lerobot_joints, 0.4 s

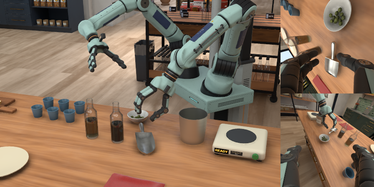R joints -24 43 -24 74 30 91 -58, 658 68 209, -8 84 -53, 96 21 19, 152, tips 0 -92 176, 15 90 178, -15 90 178. L joints 55 14 39 113 -35 20 -16, 628 437 99, 60 -4 -80, -78 14 -60, 56, tips 0 41 177, 15 -38 178, -15 -38 178. Torso joints 461. Camera 1265 1776 804, -38 -84 -38, -91 42 -2
{"right_j1.pos": -24.4, "right_j2.pos": 43.4, "right_j3.pos": -23.6, "right_j4.pos": 74.1, "right_j5.pos": 29.8, "right_j6.pos": 90.6, "right_j7.pos": -57.6, "right_grip.pos": 100, "right_thumb_x.pos": 0.0, "right_thumb_y.pos": -91.7, "right_thumb_z.pos": 176.2, "right_index_x.pos": 15.2, "right_index_y.pos": 90.2, "right_index_z.pos": 178.2, "right_middle_x.pos": -15.2, "right_middle_y.pos": 90.2, "right_middle_z.pos": 178.2, "left_j1.pos": 55.0, "left_j2.pos": 13.6, "left_j3.pos": 38.6, "left_j4.pos": 113.1, "left_j5.pos": -35.5, "left_j6.pos": 20.4, "left_j7.pos": -15.6, "left_grip.pos": 37, "left_thumb_x.pos": 0.0, "left_thumb_y.pos": 40.9, "left_thumb_z.pos": 176.7, "left_index_x.pos": 15.2, "left_index_y.pos": -37.6, "left_index_z.pos": 178.1, "left_middle_x.pos": -15.2, "left_middle_y.pos": -37.6, "left_middle_z.pos": 178.4, "t1.pos": 460.9}

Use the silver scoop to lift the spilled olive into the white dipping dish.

{"right_j1.pos": -24.4, "right_j2.pos": 43.4, "right_j3.pos": -23.6, "right_j4.pos": 74.2, "right_j5.pos": 29.9, "right_j6.pos": 90.5, "right_j7.pos": -57.6, "right_grip.pos": 100, "right_thumb_x.pos": 0.0, "right_thumb_y.pos": -91.7, "right_thumb_z.pos": 176.2, "right_index_x.pos": 15.2, "right_index_y.pos": 90.1, "right_index_z.pos": 178.2, "right_middle_x.pos": -15.2, "right_middle_y.pos": 90.1, "right_middle_z.pos": 178.2, "left_j1.pos": 69.6, "left_j2.pos": 2.9, "left_j3.pos": 50.7, "left_j4.pos": 114.2, "left_j5.pos": -14.4, "left_j6.pos": 27.6, "left_j7.pos": -37.0, "left_grip.pos": 36, "left_thumb_x.pos": 0.0, "left_thumb_y.pos": 39.6, "left_thumb_z.pos": 176.5, "left_index_x.pos": 15.2, "left_index_y.pos": -37.3, "left_index_z.pos": 178.1, "left_middle_x.pos": -15.2, "left_middle_y.pos": -37.6, "left_middle_z.pos": 178.4, "t1.pos": 460.9}
